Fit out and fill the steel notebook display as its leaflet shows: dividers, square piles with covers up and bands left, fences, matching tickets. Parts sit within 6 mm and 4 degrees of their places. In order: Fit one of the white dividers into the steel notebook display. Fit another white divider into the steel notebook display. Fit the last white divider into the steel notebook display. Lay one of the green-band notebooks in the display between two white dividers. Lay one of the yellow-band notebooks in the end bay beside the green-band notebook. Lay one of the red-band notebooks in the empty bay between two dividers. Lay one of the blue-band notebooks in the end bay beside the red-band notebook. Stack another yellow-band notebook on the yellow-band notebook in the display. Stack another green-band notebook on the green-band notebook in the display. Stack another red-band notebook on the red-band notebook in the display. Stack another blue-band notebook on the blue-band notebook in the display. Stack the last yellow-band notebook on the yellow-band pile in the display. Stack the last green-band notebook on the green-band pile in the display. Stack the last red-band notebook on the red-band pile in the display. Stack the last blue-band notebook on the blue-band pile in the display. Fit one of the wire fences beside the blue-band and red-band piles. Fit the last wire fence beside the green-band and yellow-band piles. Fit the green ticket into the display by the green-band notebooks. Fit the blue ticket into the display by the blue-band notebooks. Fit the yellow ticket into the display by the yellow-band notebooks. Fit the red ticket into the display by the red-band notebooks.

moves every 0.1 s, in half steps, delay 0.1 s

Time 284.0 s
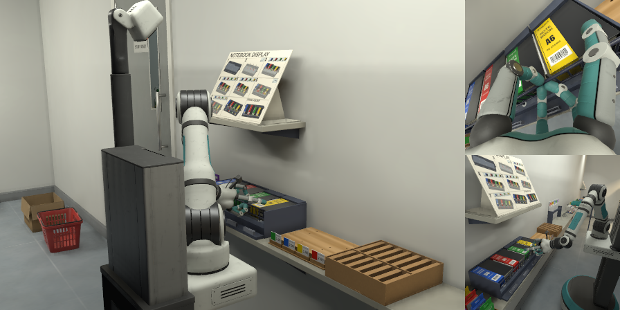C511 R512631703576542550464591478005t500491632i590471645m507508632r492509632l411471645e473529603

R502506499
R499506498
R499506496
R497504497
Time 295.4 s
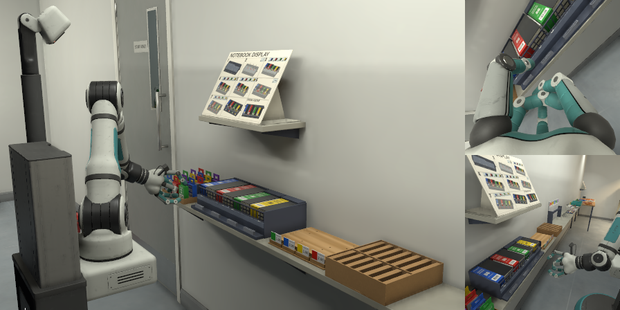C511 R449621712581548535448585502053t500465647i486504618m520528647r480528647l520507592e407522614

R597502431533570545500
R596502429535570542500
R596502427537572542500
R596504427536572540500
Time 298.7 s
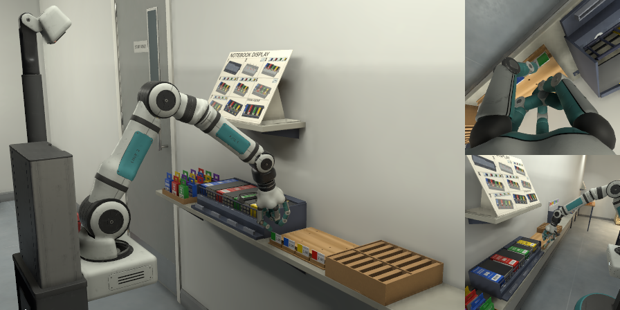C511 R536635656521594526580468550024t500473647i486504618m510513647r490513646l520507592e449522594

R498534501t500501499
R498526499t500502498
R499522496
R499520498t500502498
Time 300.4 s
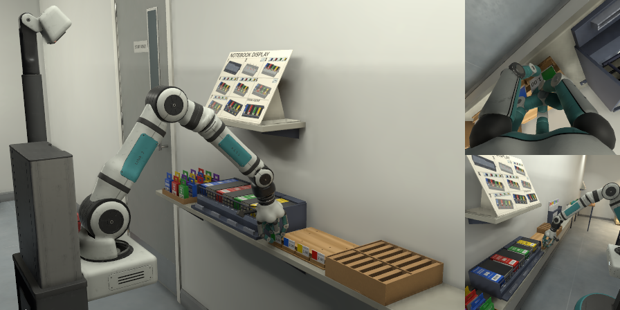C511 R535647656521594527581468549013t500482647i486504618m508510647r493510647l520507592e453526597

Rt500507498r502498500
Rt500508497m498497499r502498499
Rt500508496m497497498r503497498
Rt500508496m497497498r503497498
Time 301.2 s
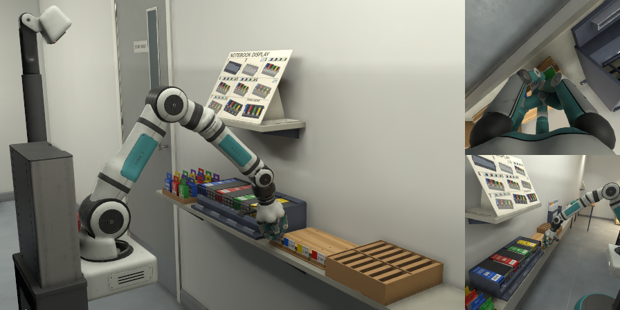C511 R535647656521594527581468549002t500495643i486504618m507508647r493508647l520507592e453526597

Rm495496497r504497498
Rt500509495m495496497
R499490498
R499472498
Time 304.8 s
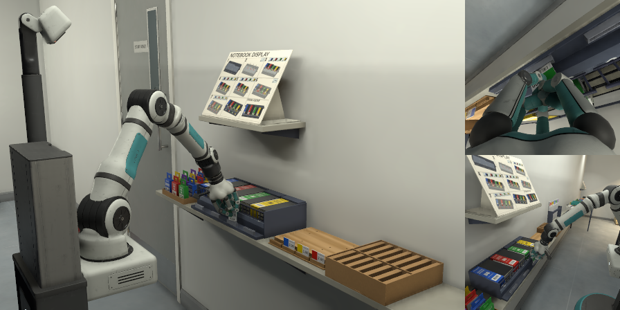C511 R496642707535592518575461553002t500498642i486504618m506511648r493510648l520507592e436529620

R496504501
R496502499502500501500
hold
hold
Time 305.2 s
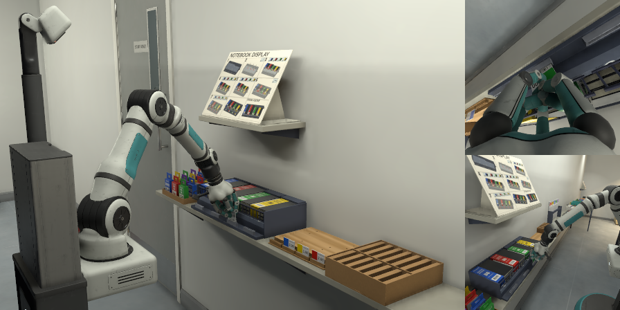C511 R496643708534592519575461553002t500497643i486504618m506510648r493510648l520507592e436529620

hold
R501502496507500502500
R503508495514500504500
R505508495516498506500
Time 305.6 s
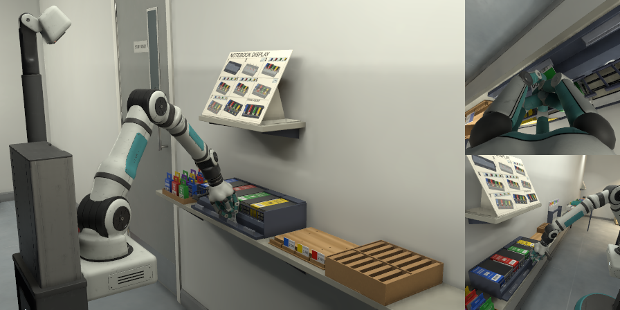C511 R496644708533592522576460552002t500498643i486504618m506511648r493510648l520507592e436529619

R505506495514498504500
R505506496513500503500
R505508496513500503500t500501499
R505504496
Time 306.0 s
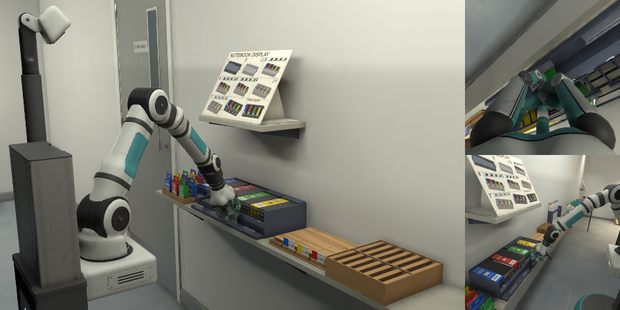C511 R496646707530590532577457548003t500497643i486504618m506511648r493511648l520507592e437528617

Rr504496497
R504500499502500499500
hold
Rm495495497
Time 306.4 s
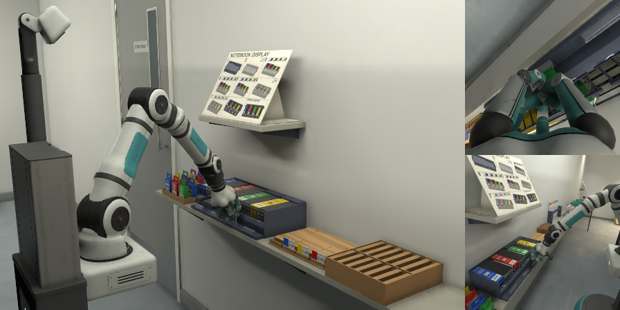C511 R497646707530589534577456546003t500496643i486504618m507510648r494510648l520507592e438528616

Rt500496500m502502500r498502500
Rt500495501
hold
Rt500495501m501502500r498502500
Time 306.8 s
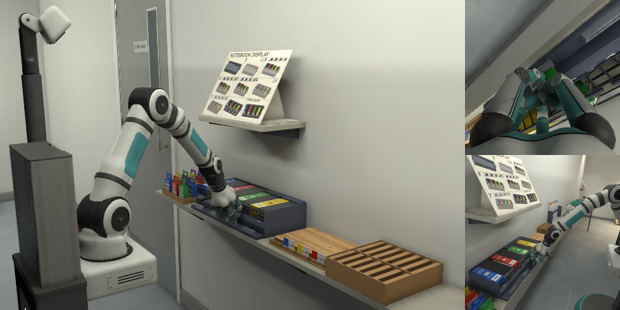C511 R497646707530589534577456546007t500492643i486504618m508511648r492511648l520507592e438528616

Rt500495501
hold
Rt500495501
Rr499503500
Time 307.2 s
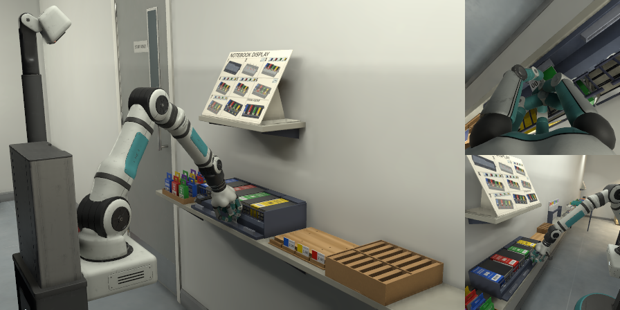C511 R497646707530589534577456546011t500489643i486504618m509513648r491511647l520507592e438528616

Rt500495501r500503500
Rt500495501
R499498498t500495501r500504500
Rt500495501
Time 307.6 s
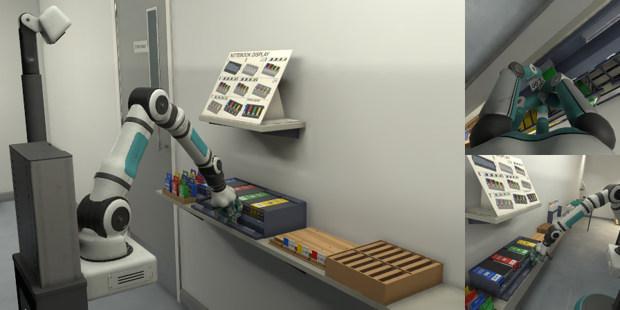C511 R497646707530589534577456546014t500484644i486504618m509513648r492511646l520507592e438528616

Rt500495500
Rt500495501r499505502
R499494498t500496501r497506503
R499484498r496508504
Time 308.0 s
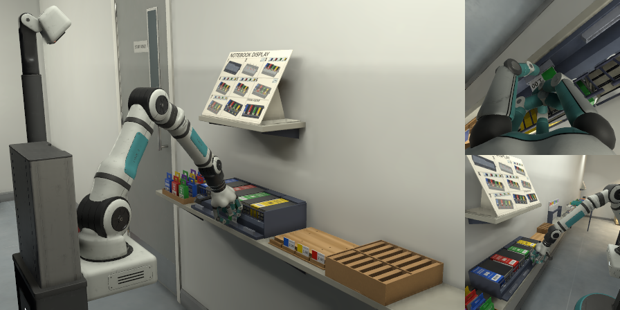C511 R497646707530589534577456546019t500477645i486504618m509513648r492512646l520507592e438528616

R499482498r496508505
R499488496t500499500r497505503
R498494494r499501501
R496498495r501497498
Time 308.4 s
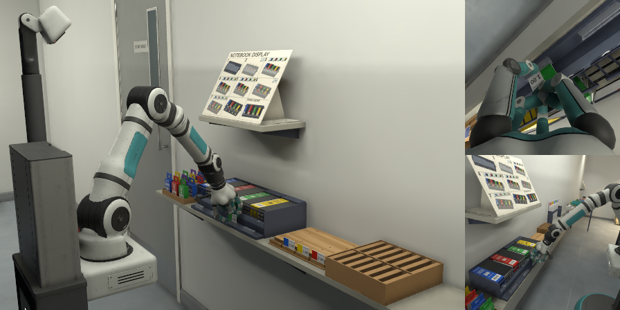C511 R497644707530589534577456546025t500475646i486504618m509513648r488517649l520507592e437527615

R496496495r503493496
R497492497m500500499r503495497
R499482496t500499501r501498499
R499470498m501500499
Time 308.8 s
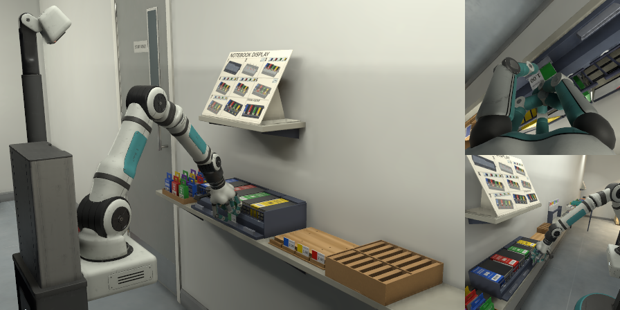C511 R496643707530589534577456546021t500475646i486504618m509512647r491512646l520507592e437526615

R499468498
hold
Rt500502499
Rt500502498
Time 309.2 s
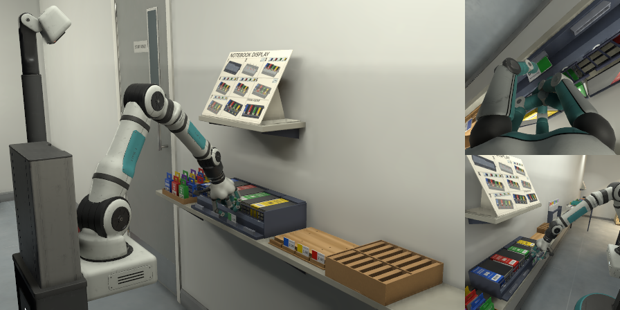C511 R496638707530589534577456546022t500474647i486504618m509512647r490513647l520507592e435525612

Rt500502498
R491486490
R478464479
R479454469
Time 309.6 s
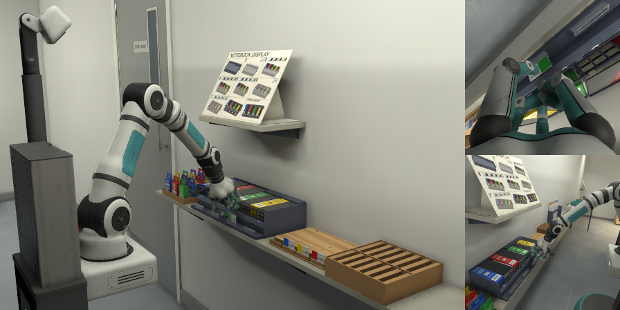C511 R495637706530589534577456547021t500476645i486504618m509513647r490513647l520507592e435524612

R494464458499498502500
R522478440495498504500
R550486418491498505500
R564490403491500505500
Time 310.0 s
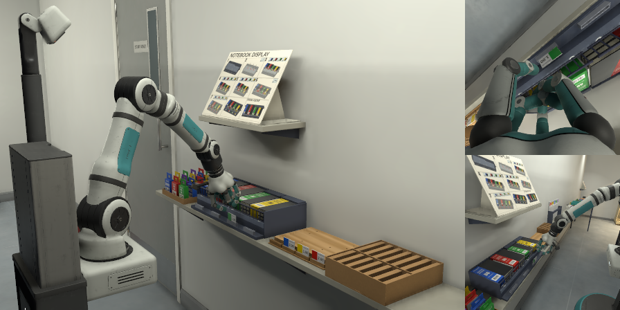C511 R497630695528590533577458548021t500476645i486504618m509513647r490513647l520507592e431519603

R569492398491500505500
R571496397493500506500
R576498400493502506500
R579504405
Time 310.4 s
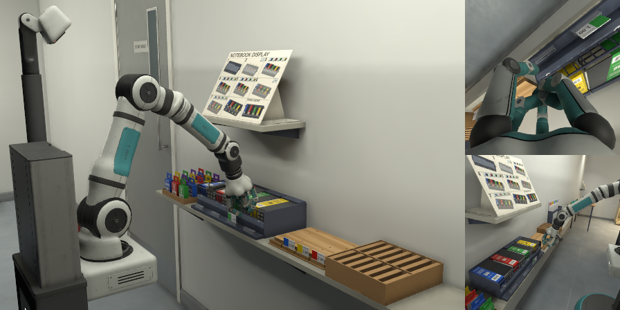C511 R512629672524593528579465551021t500476645i486504618m509513647r490513647l520507592e434517595

R585510410497502503500
R590516414
R594520420501502502500
R587520426
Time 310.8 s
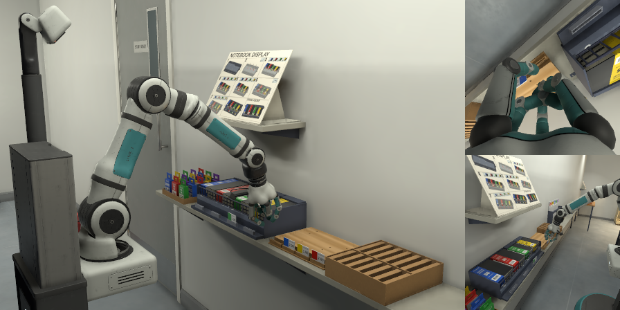C511 R529631655522594526580467551021t500476645i486504618m509513647r490513647l520507592e442519592

R575518435
R550512457502500499500
R522504481
R503498495
